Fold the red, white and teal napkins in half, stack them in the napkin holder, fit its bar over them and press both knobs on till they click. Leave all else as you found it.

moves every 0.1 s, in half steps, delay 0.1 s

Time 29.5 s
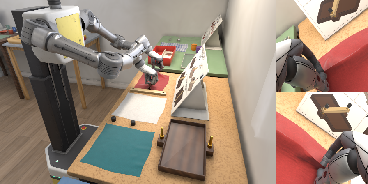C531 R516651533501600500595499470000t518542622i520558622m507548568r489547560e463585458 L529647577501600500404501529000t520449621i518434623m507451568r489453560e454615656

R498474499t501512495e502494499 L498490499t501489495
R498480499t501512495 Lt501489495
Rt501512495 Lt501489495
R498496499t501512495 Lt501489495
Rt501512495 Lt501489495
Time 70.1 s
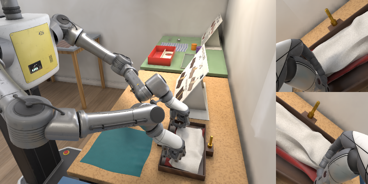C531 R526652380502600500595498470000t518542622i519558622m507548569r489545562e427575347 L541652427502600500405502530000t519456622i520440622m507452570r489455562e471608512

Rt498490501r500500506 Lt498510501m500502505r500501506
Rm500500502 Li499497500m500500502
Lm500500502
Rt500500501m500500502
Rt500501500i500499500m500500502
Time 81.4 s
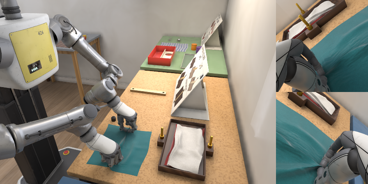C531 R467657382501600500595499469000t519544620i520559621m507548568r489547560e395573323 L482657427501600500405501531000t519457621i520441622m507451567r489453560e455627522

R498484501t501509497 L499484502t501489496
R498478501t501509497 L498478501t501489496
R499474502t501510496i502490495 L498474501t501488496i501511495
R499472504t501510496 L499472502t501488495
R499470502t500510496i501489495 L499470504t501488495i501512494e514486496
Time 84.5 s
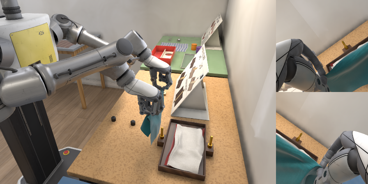C531 R506604387509600497595490469000t519543622i520558622m507548568r489547560e416549333 L521604433510599497405510530000t519456622i521441623m507451567r489453560e478598520

R499500502t501512495 Lt501488495
Rt501512495 Lt501488495
Rt501512495 Lt501488495
Rt501512495 Lt501488495
Rt501512495 Lt501488495
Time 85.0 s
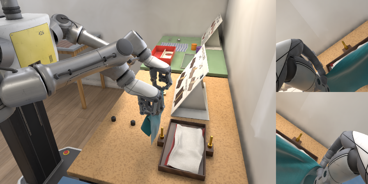C531 R506604387510599497595490469000t519543622i520558622m507548568r489547560e416549333 L521604433510599497405510530000t519456622i521441623m507451567r489453560e478598520

Rt501512495 Lt501488495
Rt501512495 L499498502t501488495
Rt501512495 Lt501488495
Rt501512495 Lt501488495
Rt501512495 Lt501488495
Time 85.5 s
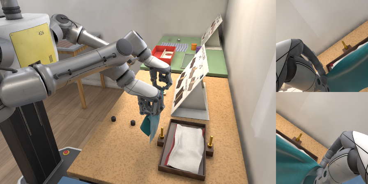C531 R506604387510599497595490469000t519543622i520558622m507548568r489547560e416549333 L521604433510599497405510530000t519456622i521441623m507451567r489453560e478598519

Rt501512495 Lt501488495
Rt501512495 Lt501488495
Rt501512495 Lt501488495
Rt501512495 Lt501488495
Rt501512495 Lt501488495
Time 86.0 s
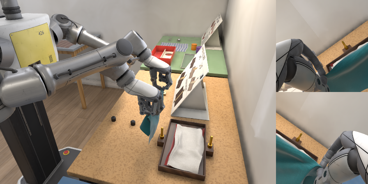C531 R506604387510599497595490469000t519543622i520558622m507548568r489547560e416549333 L521604433510599497405510530000t519456622i521441623m507451567r489453560e478598519

Rt501512495 Lt501488495
Rt501512495 Lt501488495
Rt501512495 Lt501488495
Rt501512495 Lt501488495
Rt501512495 Lt501488495
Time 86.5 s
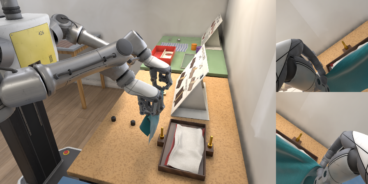C531 R506604387510599497595490469000t519543622i520558622m507548568r489547560e416549333 L521604433510599497405510530000t519456622i521441623m507451567r489453560e478598520

Rt501512495 Lt501488495
Rt501512495 Lt501488495
Rt501512495 Lt501488495
Rt501512495 Lt501488495
Rt501512495 Lt501488495
Rt501512495 Lt501488495
Rt501512495 Lt501488495
R511500497t501512495 L511500497t501488495
R534502489t501512495 L534504489498502499500t501488495
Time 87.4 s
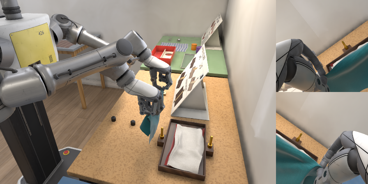C531 R506604387510599497595490469000t519543622i520558622m507548568r489547560e416549333 L521604433510599497405510530000t519456622i521441623m507451567r489453560e478598520

R562510481t501512495 L560510480t501488495
R580518476501498498500t501512495 L583516474t501488495
R569528479t501512495 L571526479500500500500t501488495
R537538486501500502500t501512495 L538536490499500502500t501488495
R504542499501500504500t501512495 L506542500499500504500t501488495
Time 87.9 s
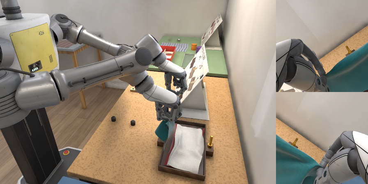C531 R522609382509600497595490470000t519543622i520558622m507548568r489547560e423552338 L537609427509600497405509530000t519456622i521441623m507451567r489453560e479594514

R485544508501500502500t501512495 L486544506501500504500t501488495e492516506
R479544508501500502500t501512495 L479544508501500502500t501488495
R481546507501500504500t501512495 L481546507501500504500t501488495
R499544502501500504500t501512495 L498546501t501488495
R521542494t501512495 L520544496t501488495
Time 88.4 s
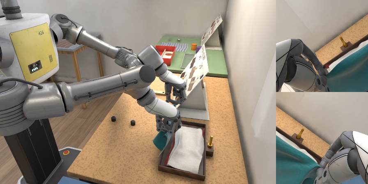C531 R520621382505600499595495470000t519543622i520558622m507548568r489547560e423558339 L535621428505600498405505530000t519456622i521441623m507451567r489453560e477599516

R537538488t501512495 L538538490t501488495
R546532486t501512495 L546532486500500500500t501488495
R548530487t501512495 L546530484t501488495
R546532486t501512495 L546530486t501488495
R544534486t501512495 L546532486t501488495
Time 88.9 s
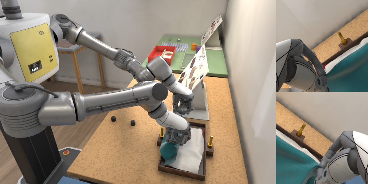C531 R530632379503600499595497470000t519543622i520558622m507548568r489547560e429565345 L544632425503600499405503531000t519456622i521441623m507451567r489453560e476600510

R544536486t501512495 L546536486t501488495
R546540486t501512495 L546540486t501488495
R543542488t501512495 L543540488t501488495
R539538489t501512495 L539538489t501488495
R532530491t501512495 L532530491t501488495
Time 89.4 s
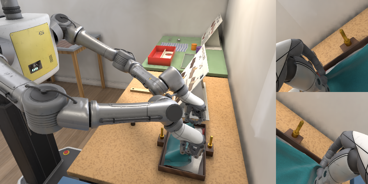C531 R543643375503600499595497470000t519543622i520558622m507548568r489547560e436572356 L557643421503600499405503531000t519456622i521441623m507451567r489453560e475597499

R524520495t501512495 L524522495t501488495
R516512496t501512495 L516514496t501488495
R507506498t501512495 L507506498t501488495
Rt501512495 Lt501488495
Rt501512495 Lt501488495
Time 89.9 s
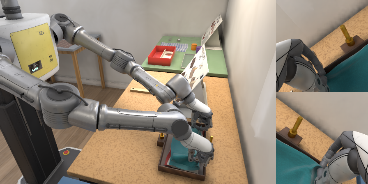C531 R549649373503600499595496470000t519543622i520558622m507548568r489547560e440576365 L564649419503600498405504531000t519456622i521441623m507451567r489453560e474593490

R497496503t501512495 Lt501488495
Rt501512495 Lt501488495
Rt501512495 Lt501488495
Rt501512495 Lt501488495
Rt501512495 Lt501488495
R495494503t501512495 L494496505t501488495
Rt501512495 Lt501488495
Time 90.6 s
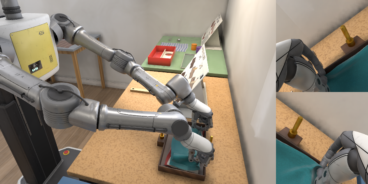C531 R550649373504600499595496470000t519543622i520558622m507548568r489547560e440576366 L564649418504600498405504530000t519456622i521441623m507451567r489453560e474594490

Rt501512495 Lt501488495
R495496503t501512495 Lt501488495
Rt501512495 Lt501488495
Rt501512495 Lt501488495
Rt501511496i502490495m500500501r500499501 Lt501489495i501511494m500500501r500501501
Rt500503498i501498498m500498503r500498504 Lt500497498i499503498m500501505r500502504
Rt499493500i499508500m500499507r500497508 Lt499508500i498494500m500502508r500501505
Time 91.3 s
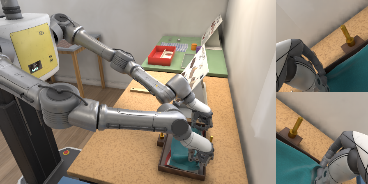C531 R549649373504600499595496470000t519543622i520558622m507548568r489547560e440576365 L564649419504600498405504530000t519456622i521441623m507451567r489453560e474594490

Rt498489500i498512501m500497509r500500508 Lt498512501i497490501m500503510r500503508
Rt498488501i497512502m500499508r500499506 Lt498512501i498489502m500501508r500502508
Rt499493501i499506501m500501506r500499504 Lt499507501r500501505
Li500498500r500500503
Rm500501502 Lm500499501
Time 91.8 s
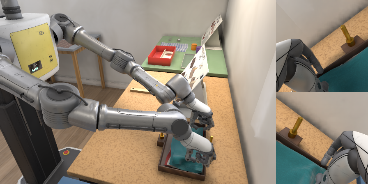C531 R549649373504600499595496470010t517532622i518570624m507546578r489544570e440576365 L564649419504600498405504530010t517468622i518430624m507454579r489457570e474594490

R498490501t500498500i500502500 L498490501t500502500i500498500
R498478501 L499478502
R500468500500502500500 L501468502502500501500
R500466500 L501466502
R499472502 L500472500
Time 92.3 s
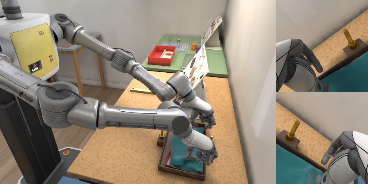C531 R550646373504600499595496470013t516530622i518572624m507547580r489543571e440574364 L564646419504600499405504530014t516470622i518428624m507453580r489457571e475592490

L498486501
hold
R497496503
hold
hold
hold
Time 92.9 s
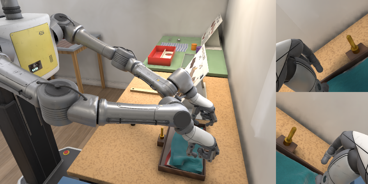C531 R550642373504600499595496469013t516530622i518572624m507547580r489543571e440572364 L565642418503600499405504530014t516470622i518428624m507453580r489457571e475590490

Lt499502502i499496503m500500503
Lt497512509i500484511m499497521r500502512
Lt494527512i503470512m498475544r499495536
Lt494535508i504469507m499449549r498458557
Li506479501m501439533r500438548
Li505490499m502462512r501445524
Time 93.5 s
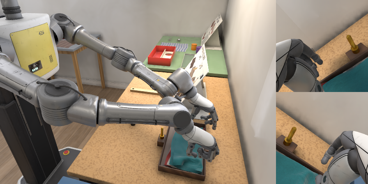C531 R550642373504600499595496469013t516530622i518572624m507547580r489543571e440572364 L565642418503600499405504530076t510500635i521395636m505420630r490439621e475591490

Lt499506499i503495499m501480501r499465503
Lm500492500r500484498
Lr500490499
R493492502 L494492505t501496500i500501500m500504500r500501499
R481474507 L483474508t501493501i500505501m500509500r500507500e509496517
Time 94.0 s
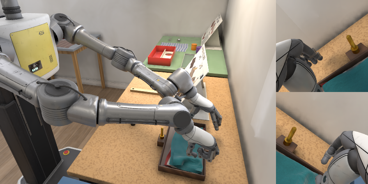C531 R550642373504600499595496469013t516530622i518572624m507547580r489543571e440572364 L565642418503600499405504530104t509510633i524388635m506387636r489388632e475591490

R468454509 L469454514t502490500i500508500m500511499r500511500
R452432515499498502500 L452434521t502490500i501507499m500511500r500511500
R435422514 L440426532499504502500t502489500m500511500r500511500
R419430507501502502500e456468437 L433438549499512502500t502489500i500505499m500511500r500511500
R407446498501504502500e446474434 L431462565501522502500t502489500i500507500m500511500r500511500
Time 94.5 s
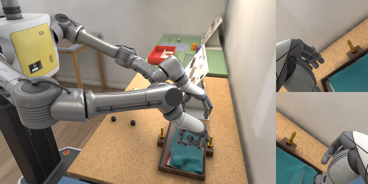C531 R539628375504600498595496470014t516530622i518572624m507547580r489543571e434564351 L554628424504600499406504532076t511495634i525400635m506404635r489404631e478593504

R401464490501504502500 L432482576501528502500t502489500i500510500m500511500r500511500
R396476486501506502500 L433494585501530502500t502489500i500511500m500510500r500510500
R396480486501506502500 L437498588501530504500t500497500i500511500m500505500r500505500e486514611
R402482486499504502500 L439500588501532504500t500498500i500510500m500503500r500504500e482504611
R424484488499504504500 L447498589501534502500t500498500i500505500
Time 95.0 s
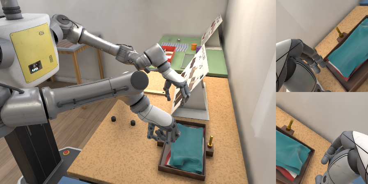C531 R512620372504600499594496465014t516530622i518572624m507547580r489543571e416557333 L536625444503600498417504555049t513481634i525415636m506418635r489418632e476600533

R444488492 L455500589501536502500t499500500i500501500
R454492493501502502500 L461500589499536502500t500494500i500502500m500503500
R456492493 L465500590499536502500t500499500m500501500
R456490493499502502500 L463498591501538502500t500497500
R456490493 L463498589501538502500t500501500m500499500
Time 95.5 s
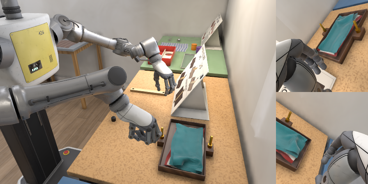C531 R498617369504600499593496463014t516530622i518572624m507547580r489543571e405553326 L525625467503600498439503579042t514478634i525420635m506421635r489419632e469597562

R456490493500502500500 L463498589499538502500
R456490495502502501500 L465498590499538502500
R456490493501502502500 L465498590501538502500
R456490493499502502500 L463498589501536502500
R456490493500502500500 L465500590501536502500
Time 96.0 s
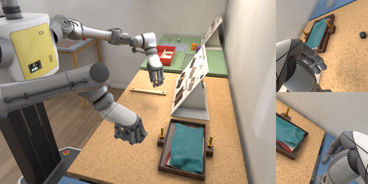C531 R487615367503600499592497461014t516530622i518572624m507547580r489543571e396549322 L516625491501600498471502596043t514479634i525420635m506420635r489419632e458586585

R452490492500504500500 L468502588499538502500
R447490490 L473508586499536502500
R438488490499502502500 L483516578501534502500
R419484484499504502500 L494524571502534501500
R403480482500506500500 L502530563502532501500
